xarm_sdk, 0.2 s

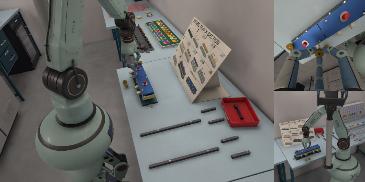R 264 270 125, -1 0 -100, -90 -44 0, 19, tips 0 -16 146, 15 8 146, -16 10 146. Base. Camera 179 -619 677, 7 77 -63, 97 -20 -13
arm.set_servo_cartesian([263.7, 269.9, 125.2, 179.8, 0.3, -63.8])
arm.set_gripper_position(111)
arm.move_thumb(0.0, -16.5, 145.7)
arm.move_index(14.5, 8.4, 145.7)
arm.move_middle(-15.9, 9.7, 145.6)
base.move(0.0, 0.0, 0.0)

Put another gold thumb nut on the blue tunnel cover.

arm.set_servo_cartesian([276.3, 259.9, 117.2, 179.8, 0.3, -55.3])
arm.set_gripper_position(23)
arm.move_thumb(0.0, -2.0, 138.0)
arm.move_index(-4.3, -1.5, 134.7)
arm.move_middle(3.0, -1.4, 133.8)
base.move(-0.2, 0.0, 0.0)
